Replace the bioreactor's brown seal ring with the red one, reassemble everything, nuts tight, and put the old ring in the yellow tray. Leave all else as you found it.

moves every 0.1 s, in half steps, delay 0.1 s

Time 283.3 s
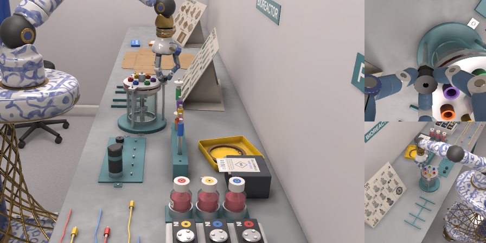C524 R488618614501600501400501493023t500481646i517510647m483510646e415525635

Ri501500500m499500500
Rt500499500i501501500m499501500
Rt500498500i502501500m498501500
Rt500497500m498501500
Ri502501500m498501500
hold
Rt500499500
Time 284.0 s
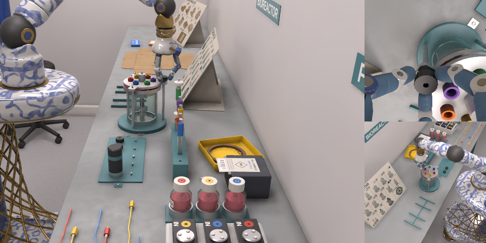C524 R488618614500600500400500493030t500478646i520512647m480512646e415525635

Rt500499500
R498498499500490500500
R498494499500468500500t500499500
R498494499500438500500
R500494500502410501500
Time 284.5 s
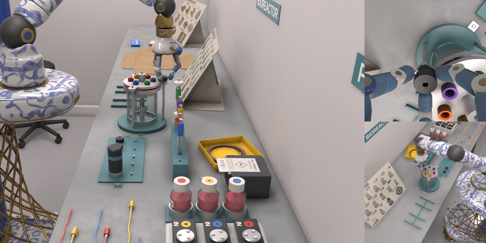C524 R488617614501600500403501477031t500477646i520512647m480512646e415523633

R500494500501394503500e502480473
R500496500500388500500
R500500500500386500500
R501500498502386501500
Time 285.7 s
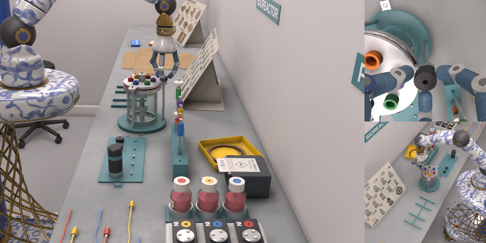C524 R488616614500600500590500456031t500476646i520512647m480512646e418513613

R500500500500388500500
R500500500502386501500e504494477
R500498500502386501500
R500500500500388500500
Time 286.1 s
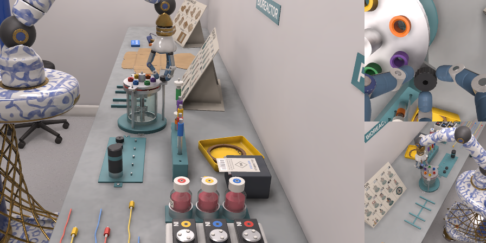C524 R488616614500600500593500537031t500476646i520512647m480512646e419511607

R498500499500388500500
R500500500499386502500
R500498500499386502500
R500498500502388501500
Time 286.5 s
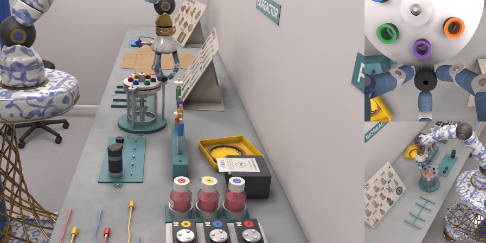C524 R488616614500600499535501594031t500476646i520512647m480512646e420510601

R500500500502388501500
R500500500502388501500e503500479
R500500500500386500500
R500498500500386500500
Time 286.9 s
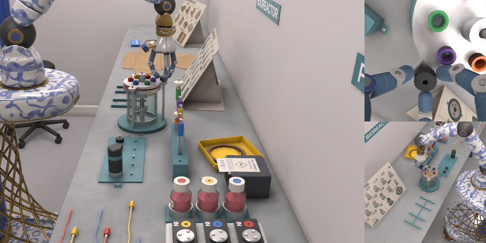C524 R488616614500600500455500589031t500476646i520512647m480512646e421510596

R500498500500386500500
R500500500502388501500
R498500499502398501500
R498500499500414500500
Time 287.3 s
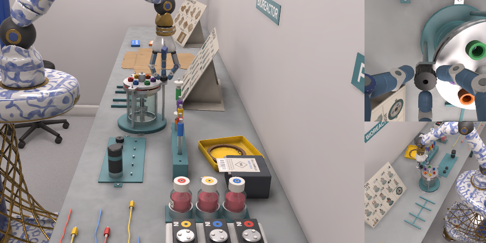C524 R488616614500600501404500527031t500476646i520512647m480512646e423511590

R500500500500442500500
R500500500500474500500
R500500500
hold
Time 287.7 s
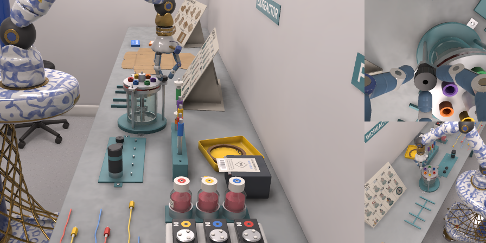C524 R488616613500600500400500492031t500476646i520512647m480512646e423511588

hold
R500502500t500505500i496497500m504498500
R500506500
R500506500t500505500i495497500m504498500
R500506500i499500500m504497500
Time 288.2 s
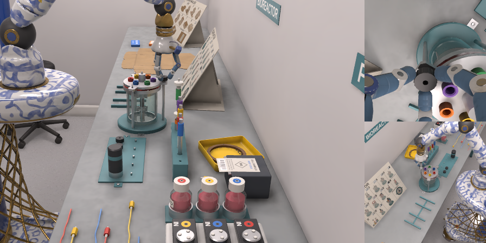C524 R488617614500600500400500492024t500480647i518510647m483510647e423511588

Rt500503499i495498498m504498498
R500502500500504500500t500507497i489494495m510494495
R500502500500528500500t500512494i483491491m515491491
R500502500500556500500t500511495i485492492m513492493
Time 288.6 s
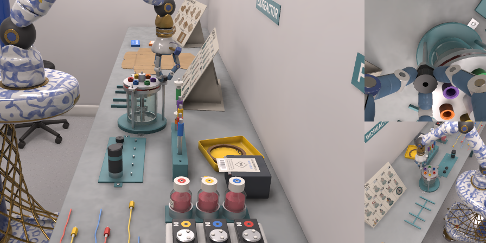C524 R488617614500600500400500496022t500481646i517509647m484510646e423511588

R500500500500586500500t500508496i488494494m510494495
R500500500500610500500t500509496m511493494e493496535
R499500502500620500500t500510495i486492492m512492493
R499500502498622499500t500511495i484491491m514491492
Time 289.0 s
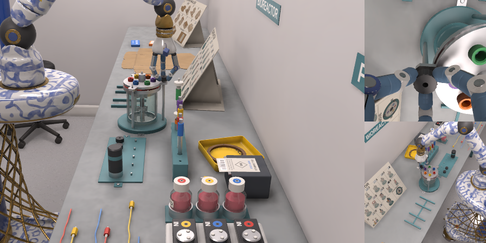C524 R488618614500600501420500559021t500482646i516509646m484509646e422511595

R500500500498620499500t500512494m514491492
R500500500500622500500
R500500500500622500500
R500500500500620500500
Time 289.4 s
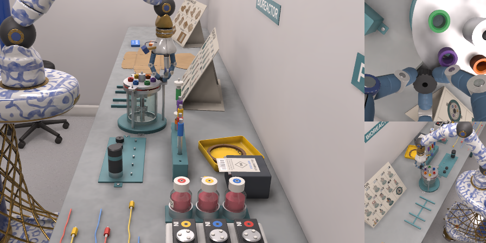C524 R488618614501600500496500600021t500481646i516509646m484509646e421511600

R500500500498620499500
R500500500498620499500
R500500500500622500500e495508536
R500500500500622500500
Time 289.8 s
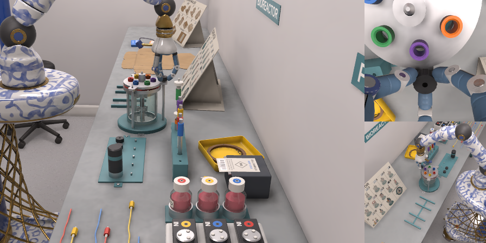C524 R488618614500600500575500567021t500481646i516509646m484509646e420512607

R500500500498622499500
R500502500498620499500
R500502500498620499500
R500500500500622500500
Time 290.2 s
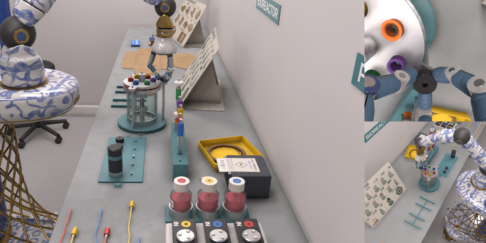C524 R488618614500600500599500484021t500482646i516509646m484509646e419513614

R500500500500622500500
R500502500498622499500
R500500500498620499500e492514540
R500500500498620499500
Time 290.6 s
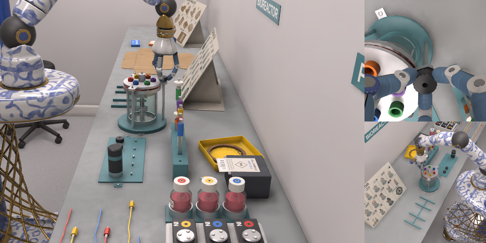C524 R488618614499600500549500413021t500482646i516509646m484509646e418516621

R500502500498622499500
R499502502498622499500
R500500500498622499500
R500500500498622499500
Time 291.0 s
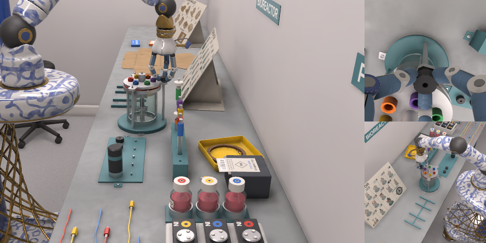C524 R488618614499600500463500407021t500482646i516509646m484509646e417520628

R500502500499620497500e493526538
R500500500499616497500
R500500500500600500500
R500502500500576500500
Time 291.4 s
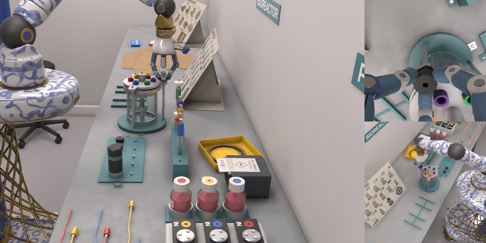C524 R488618614500600500405501467021t500482646i516509646m484509646e415525635

R500500500500542500500
hold
Rt500510496i487492493m512493493
hold
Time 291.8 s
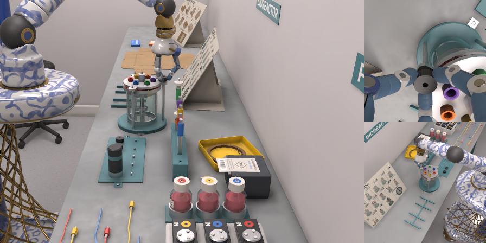C524 R488618614500600501400500493021t500482646i516509646m484509646e415526636

Rt500506498i492495496m508495496
Rt500502499i497498499m503498499
Rt500500499i500501500m499500500
Rt500499500i501501500m499501500
Rt500498500i501501500m499501500
Rt500498500i501501500m499501500
Rm499501500
hold
R500500500i501500500m499500500
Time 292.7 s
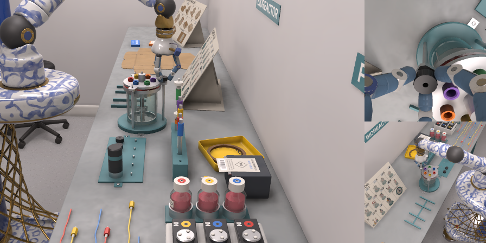C524 R488618614500600501400500493027t500478646i519511647m482511646e415526636

Rt500499500i502501500m498500500
hold
Rt500499501
Rt500499501
R498496499500498500500t500498501i501501500m498501501
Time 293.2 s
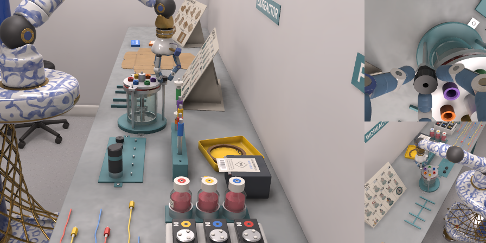C524 R488618614500600501400500493030t500477647i520512647m480511646e415526636

R498476496500486500500t500498500
R492454490500466500500
R473444467500434500500
R455450443500408500500
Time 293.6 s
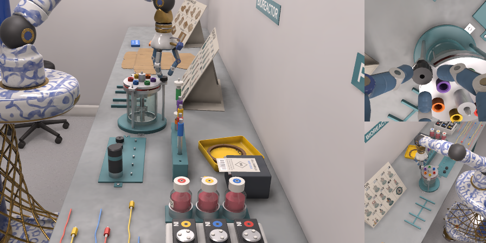C524 R486610611501600501406501467034t500475647i521512647m478512647e412519631

R443470424501394503500e467436438
R437492418499390502500
R436514417499390502500
R436532420499388502500
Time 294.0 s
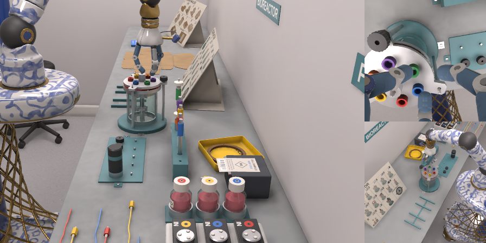C524 R473608594500600501457501410034t500475647i521512647m478512647e405506617

R441548427501388503500
R447558433501390503500
R451570438500390500500
R456578445500388500500
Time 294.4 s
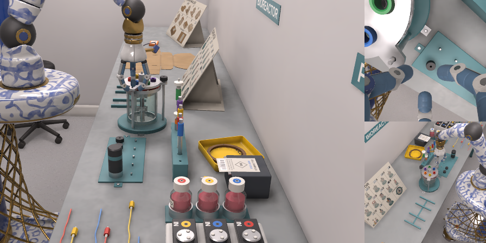C524 R462620579500600500536500407034t500475647i521512647m478512647e407503603

R461586453500388500500
R467590462500390500500
R475594468500392500500
R481592477502398501500
